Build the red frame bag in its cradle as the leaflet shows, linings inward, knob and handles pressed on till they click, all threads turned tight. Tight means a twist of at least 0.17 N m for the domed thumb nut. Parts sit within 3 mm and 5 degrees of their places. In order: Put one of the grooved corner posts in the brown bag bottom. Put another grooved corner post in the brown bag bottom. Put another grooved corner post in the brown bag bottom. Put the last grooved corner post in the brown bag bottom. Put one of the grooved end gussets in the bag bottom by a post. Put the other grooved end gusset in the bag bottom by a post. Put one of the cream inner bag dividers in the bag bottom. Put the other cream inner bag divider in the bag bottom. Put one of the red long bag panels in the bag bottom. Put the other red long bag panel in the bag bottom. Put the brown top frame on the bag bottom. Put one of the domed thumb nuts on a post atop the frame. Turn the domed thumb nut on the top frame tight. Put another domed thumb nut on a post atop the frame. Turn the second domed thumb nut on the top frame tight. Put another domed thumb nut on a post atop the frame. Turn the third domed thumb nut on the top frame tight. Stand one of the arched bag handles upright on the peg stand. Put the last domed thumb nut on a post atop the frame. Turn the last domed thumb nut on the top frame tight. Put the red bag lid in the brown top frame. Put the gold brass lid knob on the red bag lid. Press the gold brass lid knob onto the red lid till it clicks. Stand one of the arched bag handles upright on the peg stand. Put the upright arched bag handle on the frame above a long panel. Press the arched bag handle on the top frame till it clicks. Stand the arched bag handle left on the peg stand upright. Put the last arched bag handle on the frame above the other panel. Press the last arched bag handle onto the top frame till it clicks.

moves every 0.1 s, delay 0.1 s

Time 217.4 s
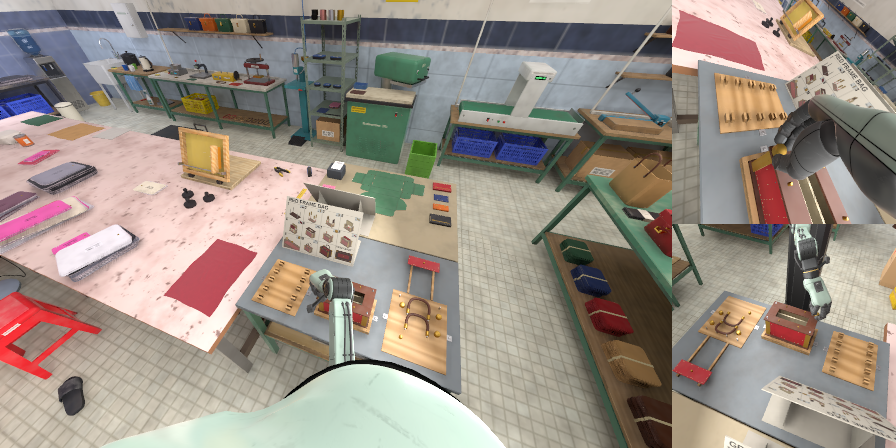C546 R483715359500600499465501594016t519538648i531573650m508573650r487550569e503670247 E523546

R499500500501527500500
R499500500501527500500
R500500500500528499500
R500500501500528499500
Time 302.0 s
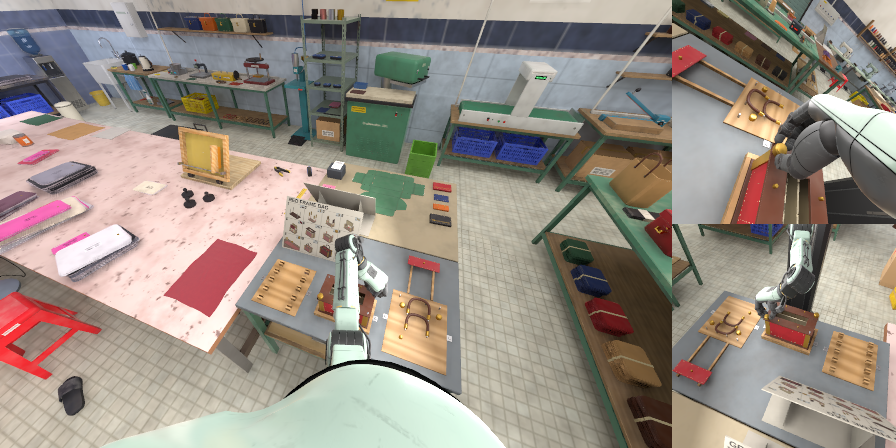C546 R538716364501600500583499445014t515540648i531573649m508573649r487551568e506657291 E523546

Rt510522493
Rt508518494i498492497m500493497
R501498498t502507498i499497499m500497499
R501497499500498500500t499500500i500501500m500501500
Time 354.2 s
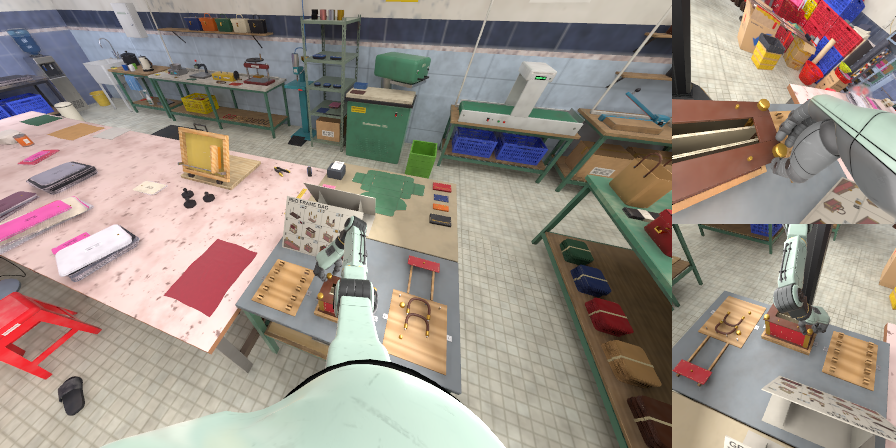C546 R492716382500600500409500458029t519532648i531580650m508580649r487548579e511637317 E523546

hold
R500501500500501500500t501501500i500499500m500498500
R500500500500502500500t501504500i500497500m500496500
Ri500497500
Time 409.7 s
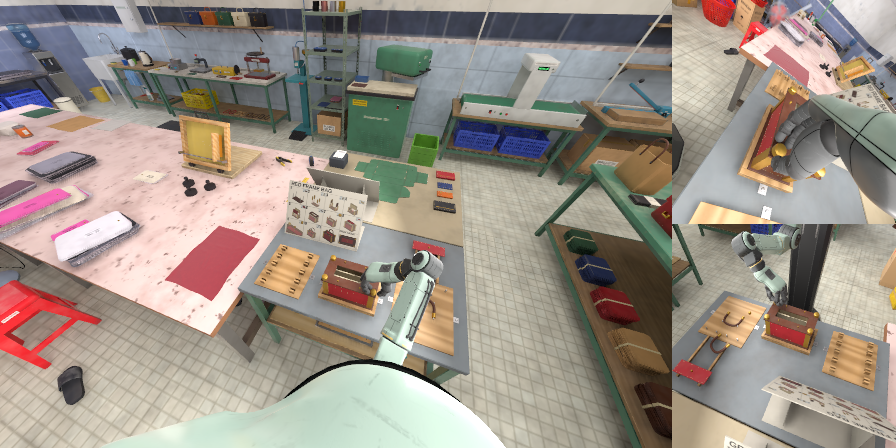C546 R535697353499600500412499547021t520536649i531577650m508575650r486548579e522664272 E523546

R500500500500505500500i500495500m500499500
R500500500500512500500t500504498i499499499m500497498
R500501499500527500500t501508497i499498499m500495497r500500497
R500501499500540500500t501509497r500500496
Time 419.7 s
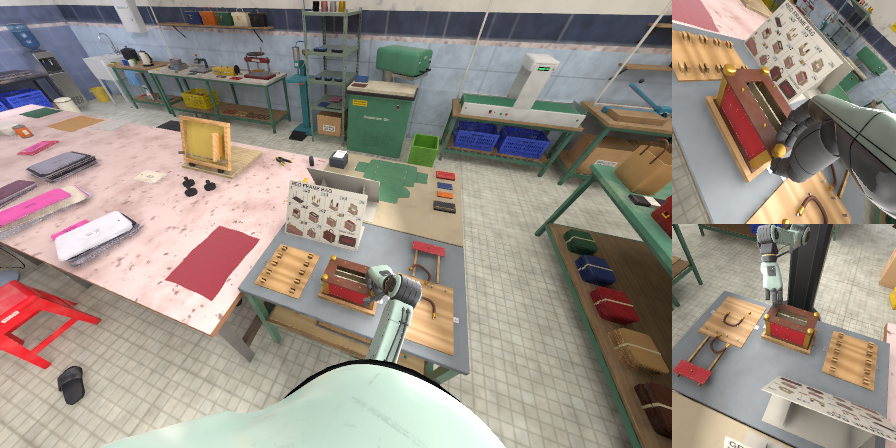C546 R535697353500600501471499596030t519531649i531580650m508581649r486548580e511669255 E523546

R501500501499458500500
R500500501499455501500
R500500500499458501500
R501499500499475501500
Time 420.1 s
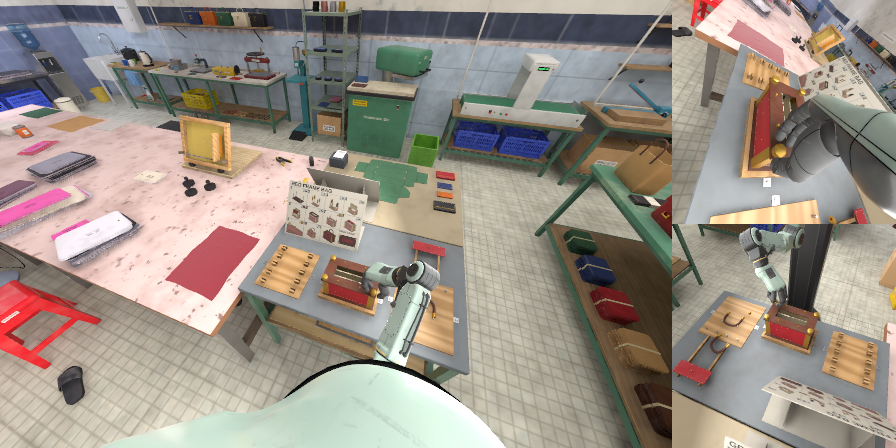C546 R535697353500600501419499558030t519531649i531580650m508581649r486548580e521665270 E523546

R500499500499491501500
hold
hold
R500500500499501500500t500502500i500498500m500499500
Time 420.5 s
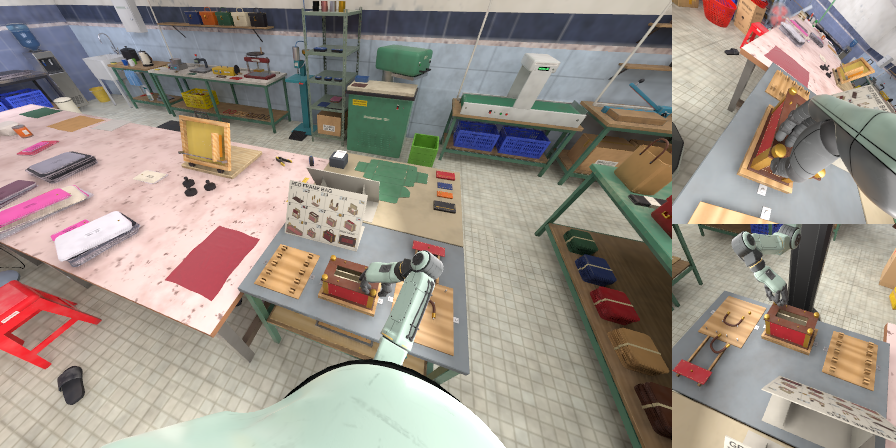C546 R535697353499600501411499546030t519531649i531580650m508581649r486548580e522664273 E523546

R500501500t500505500i500495500m500496500
R500501500500502500500
R500500500500503500500t500505500i500495500m500496500
R500500500500504500500t500504500i500495500m500496500
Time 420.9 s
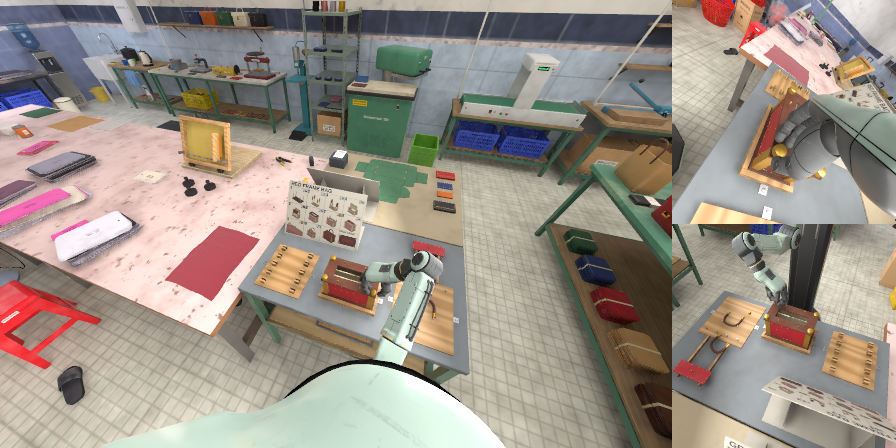C546 R535697353499600500412499548022t519536649i531576650m508577649r486548580e522664272 E523546

R500500500500508500500t500504500m500496500
R500500499500523500500t500499500i499500500m500496501
R500501499500538499500t501505499i499497499m500499500r500500499
R500500499500542499500t502511497i498495498m500497498r500500497
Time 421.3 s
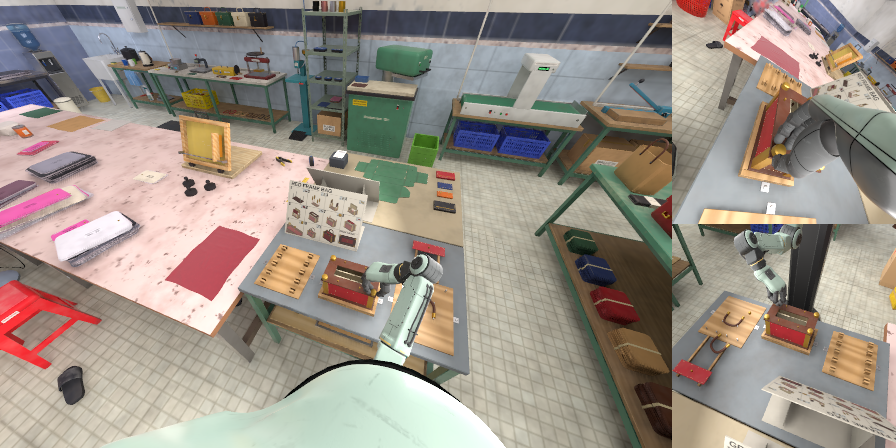C546 R535697353499600500427500569019t519537649i531574650m508574650r486548580e517667264 E523546

R499500499501541500500t502515496i499492498m500495497r500500496
R500501500501540500500t502513496
R500500500501537499500t502513496i499492497m499493497r500500496
R500500500500535499500
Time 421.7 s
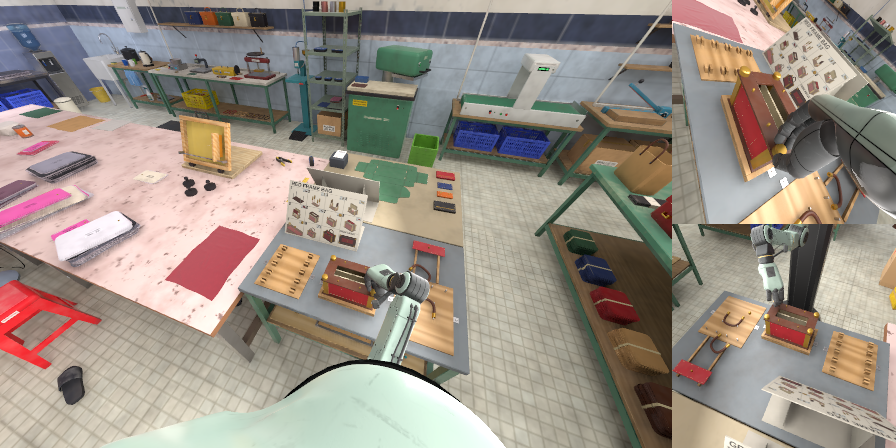C546 R535697353499600500481500598016t519539648i531573650m509575650r486548576e508670251 E523546

R500500500500533499500r500500497
R500500501501532499500i498492498m500495498r500501497
R500500500501531500500
R500500500500531500500r500501497
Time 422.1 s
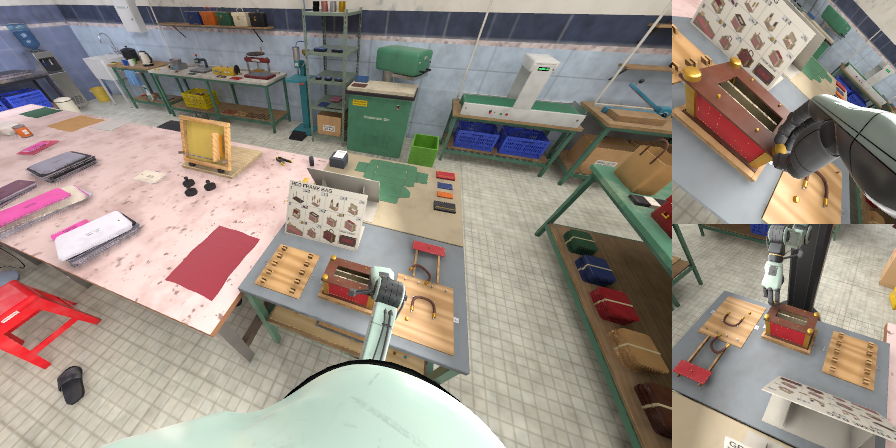C546 R535697353500600500531500595015t519539648i531573650m508573649r486549572e505670246 E523546

R500501501500532499500
R500500501500532499500r500501497
R501500500500532500500
R501501500500535500500
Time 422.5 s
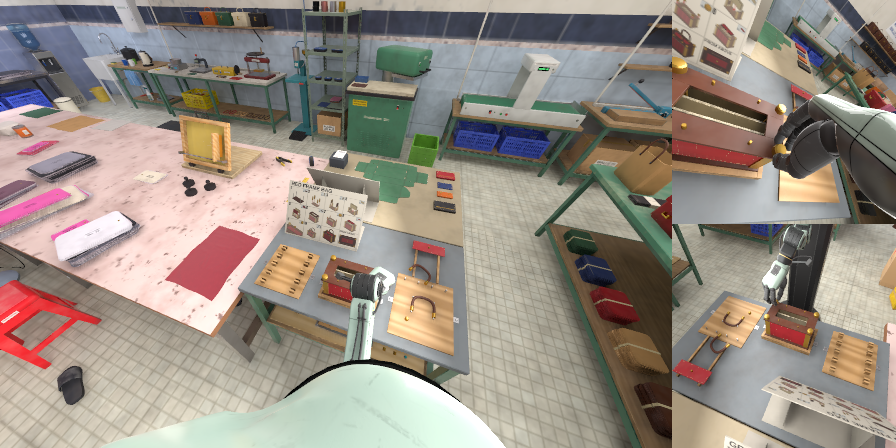C546 R535697353500600501572499569015t519539648i531573650m508573649r486550568e504670249 E523546

R501501501499537500500r500502499
R501500501499539500500
R501501500499543500500
R501501500499540500500
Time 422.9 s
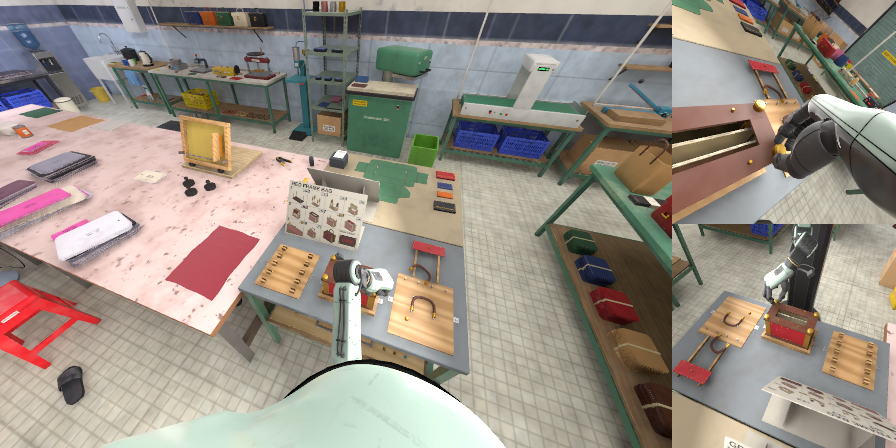C546 R535697353500600501598499518015t519539648i531572650m508572649r486552567e504668264 E523546

R501500500499523500500
hold
hold
R501500499499499501500t503513497m500497499
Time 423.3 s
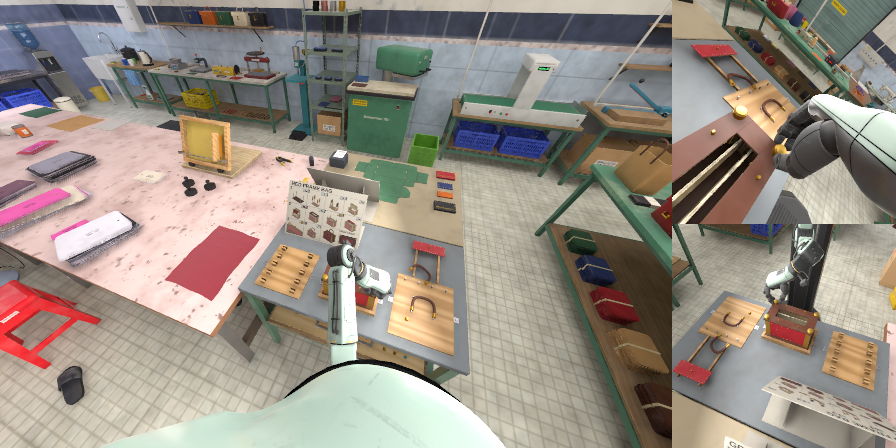C546 R535697353501600501599499489014t518539648i531572650m508572649r486552567e503666270 E523546

R501500500499497501500t501506499i499497499m500499500
R501500500499495501500t499500500i500501500m500501500
R501500499499491500500t500499500
R501501499500477500500i500501500m500501500
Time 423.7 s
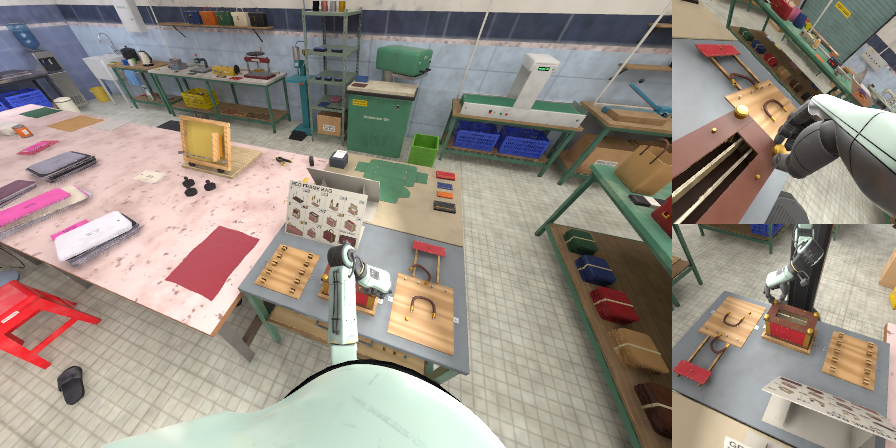C546 R535697353500600500600500494017t519537649i531573650m508573649r486552567e504667268 E523546

R500501499500463500500t500500499i500501500m500502500
R500501498500459500500t499499499i500502500m500503500
R501500498500461500500t499495499i500506500m500506500r500499502
R500500499501462501500t500494500i500507500m500505501r500498506
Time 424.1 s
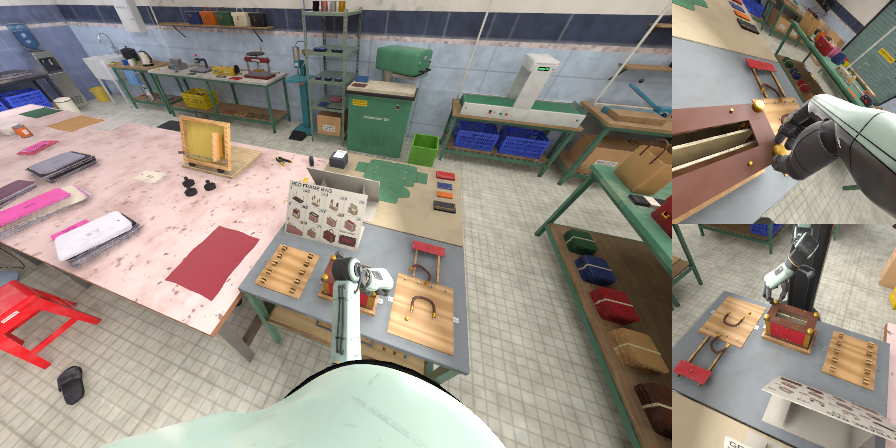C546 R535697353501600499589500545020t519536648i531575650m508575649r486552567e504670254 E523546

R500501500501464501500t501496501m500504501
R500501500501467500500t501499501i500502500r500499506
R500500500501468500500r500499506
R500500499501468500500r500499506
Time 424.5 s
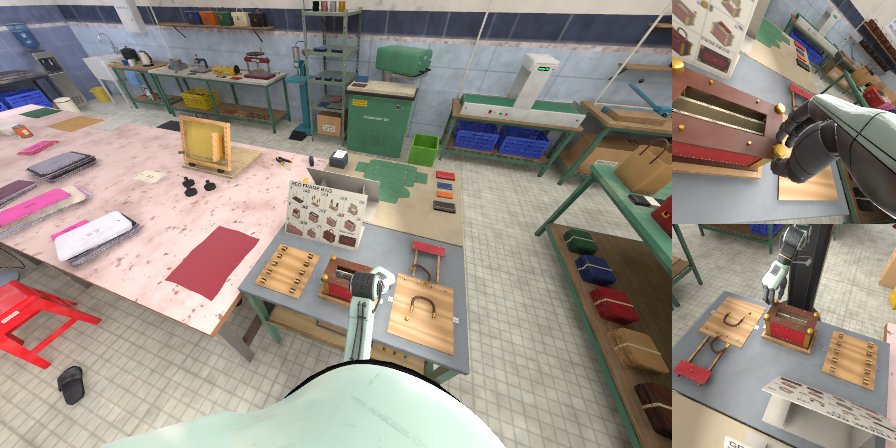C546 R535697353501600500555500584031t519531649i531581650m508580650r486550574e504670246 E523546

R501500499501469501500
R501500500500469501500
R500500501500468500500
R500500500500467500500
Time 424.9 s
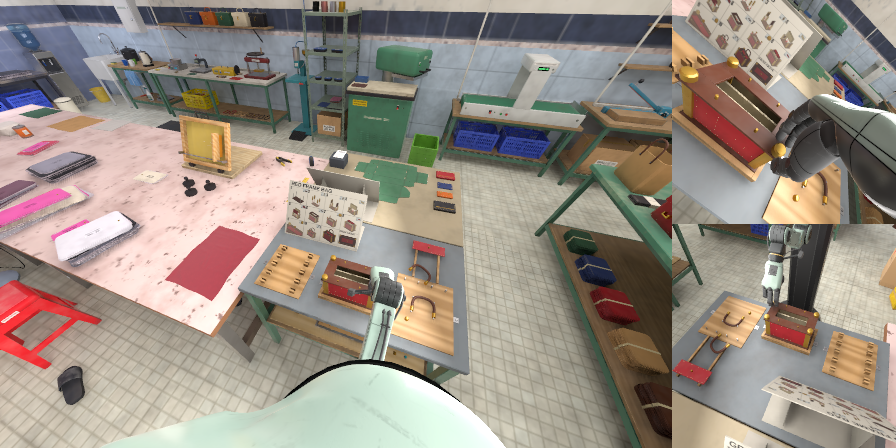C546 R535697353501600500509500600030t519531649i531581650m508580650r486549579e506670249 E523546

R500500500500467501500
R501499500500464501500
R501499500500461501500
R501500501499458501500
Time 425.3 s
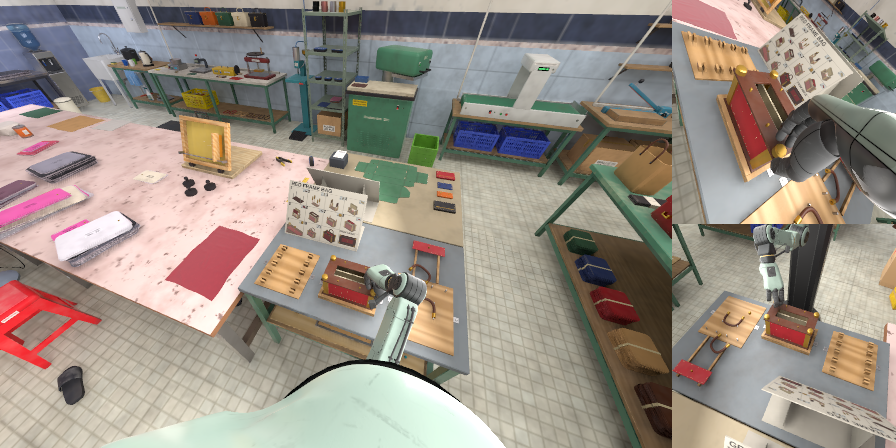C546 R535697353501600501457499590030t519531649i531581650m508580650r486549579e513668259 E523546

R501500501499455500500
R500499501499458501500
R500499500499475501500
hold
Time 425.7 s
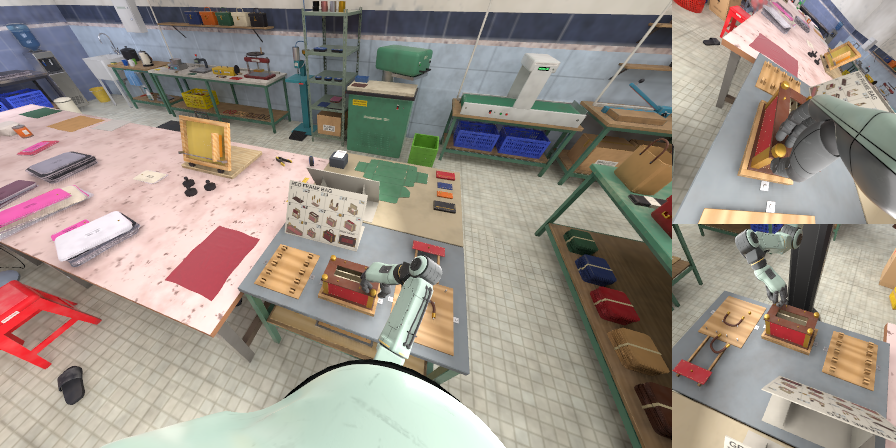C546 R535697353500600501413500549030t519531649i531581650m508580650r486549579e522664272 E523546

hold
R500499500500500500500
hold
hold
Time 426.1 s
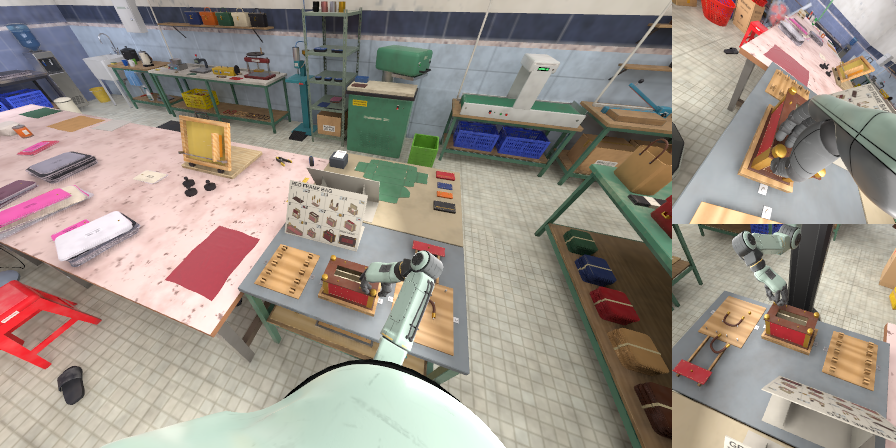C546 R536697353500600501411500546030t519531649i531581650m508580650r486549579e522664273 E523546

R500500500
Rt500501500i500499500
Rt500505500i500496500m500497500
R500501500t500506500i500494500m500496500
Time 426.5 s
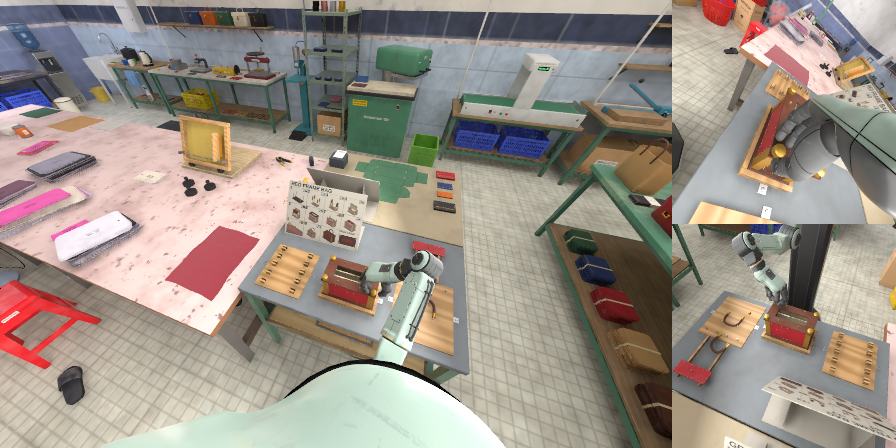C546 R536697353500600500411500546029t519532649i531580650m508580650r486549579e522664273 E523546

R500501500500501500500t500506500i500494500m500496500
R500501500500502500500t500505500i500494500m500496500
R500500500500504500500t500504500m500496500
R500500500500505500500t500502499i499498499m501500500
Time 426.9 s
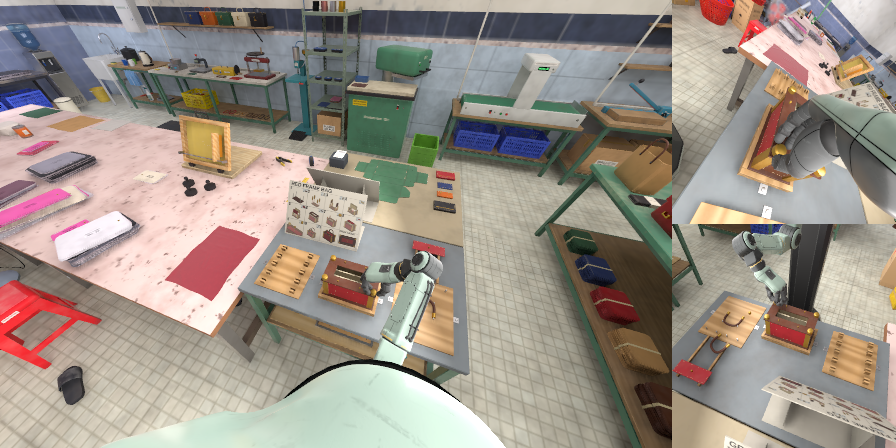C546 R535697353500600500412500548018t519537649i531575651m508575650r486549579e522664272 E523546

R500500499500516500500t501507498i499496499m500499499r500500499
R500501499500533500500t501510497i499495498m500498498r500500496
R500500500500542500500t502511497m500496498
R499500500500542500500t502511497i499494498r500500497
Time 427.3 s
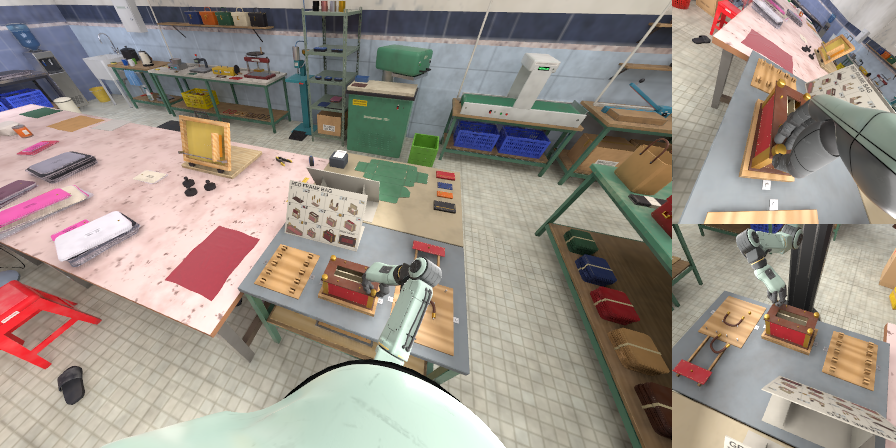C546 R535697353500600500435500576017t519539649i531574650m508575649r486549577e515668262 E523546

R499500500501540499500t503512497i498493498m500495499r500500497
R500500500501537499500t503513496m499495498r500500497
R500500500501535500500i498492497m499494498r500501497
R500500500500534500500m500495498r500501497
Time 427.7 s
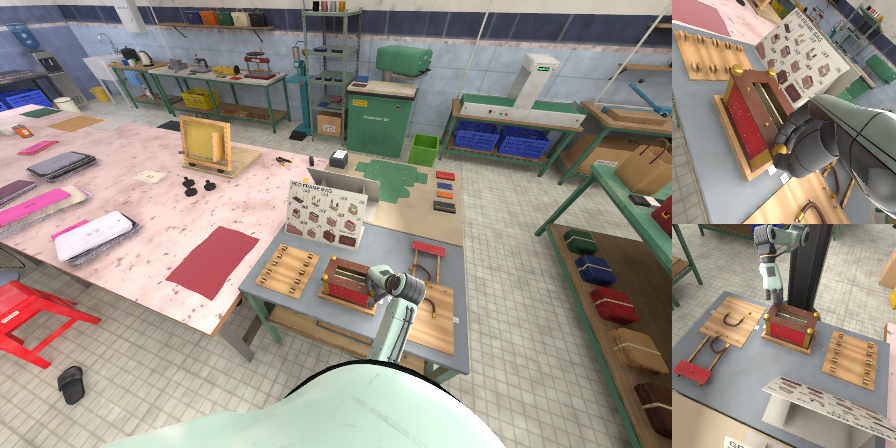C546 R535697353500600500489500599016t519540648i531574650m508574649r486549573e507670250 E523546

R500500501500533499500r500501497
R500500501500531499500
R500500500501531499500i499492498r500501497
R500500500501532499500
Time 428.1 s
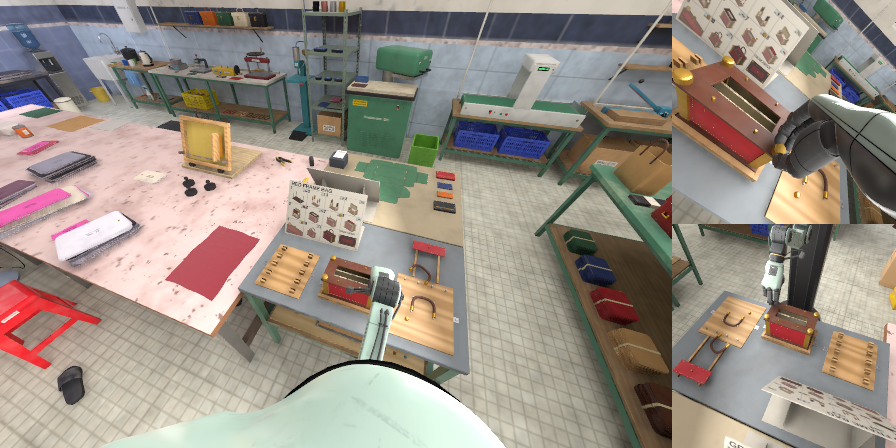C546 R535697353500600500538500593015t519539648i531574650m508573649r486550570e505670246 E523546

R500500501500532500500
R500500501500532500500
R500500501500534500500
R501500501499537500500
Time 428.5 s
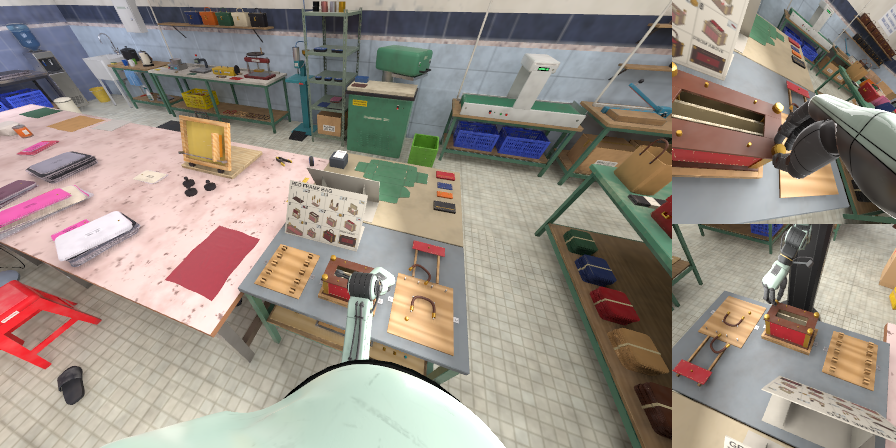C546 R535697353500600501577499563015t519539648i531574650m508573649r486551568e504670251 E523546

R501500501499538500500
R501501501499541500500
R501500501499543500500
R501500501499530500500t503515496m500498500r500501500
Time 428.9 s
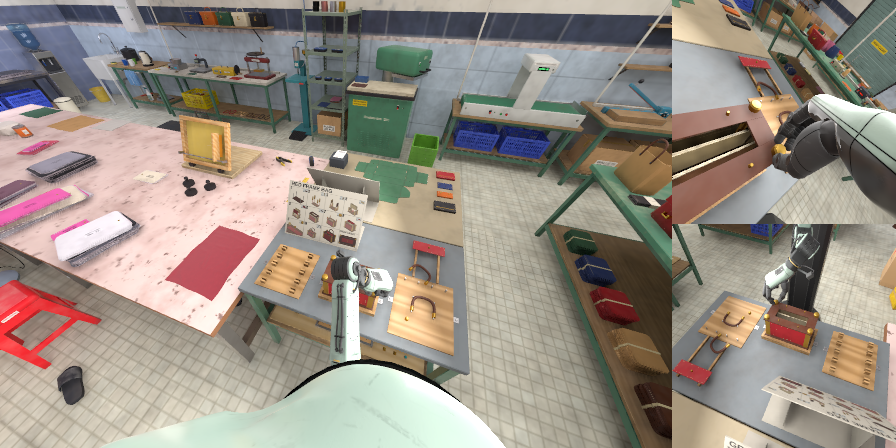C546 R535697353501600501600499508015t519539648i531573650m508572648r486551568e504667267 E523546

R501500500499512500500
hold
hold
R501501500499498501500t503510497i499495498m500499499
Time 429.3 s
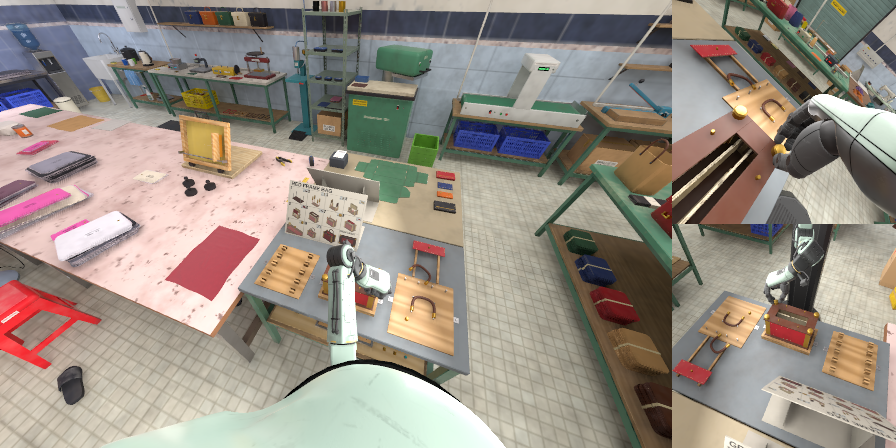C546 R535697353501600501599499489014t519539648i531573650m508573649r486552568e503666270 E523546

R501501500499497501500t501504499i499498499
R501500500499496501500t500499500i500501500m500501500
R501500500499491501500
R501501500500477500500t500499500i500501500
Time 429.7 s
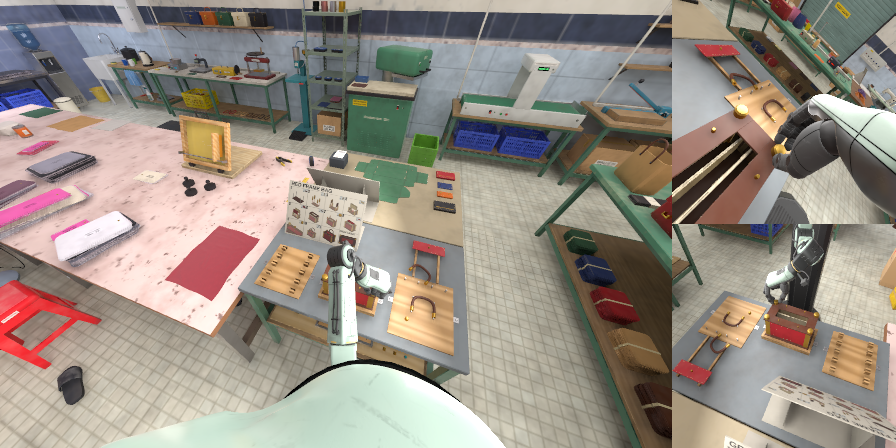C546 R535697353501600500600499494017t519538649i531574650m508573649r486552568e504667268 E523546

R501501499500464500500i500501500m500502500
R500500498500459500500t500499500i500503500m500503500
R500500498501460500500t499495499i500506500m500507500r500499502
R501501499501462501500t500494499i500506500r500498506
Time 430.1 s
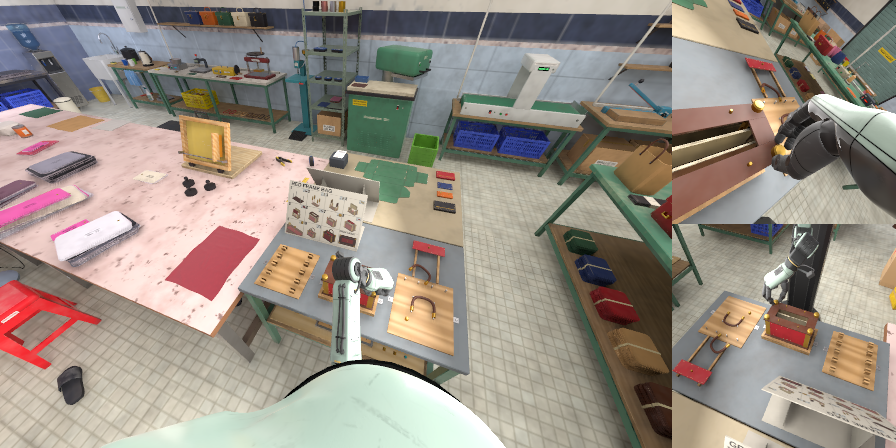C546 R535697353501600499589500545021t519536649i531575650m508576649r486552568e504670254 E523546

R501501500500465501500t500496500m500504501r500499506
R500500500501468500500r500499507
R500500500501468500500r500499506
R500500499501468500500r500498505
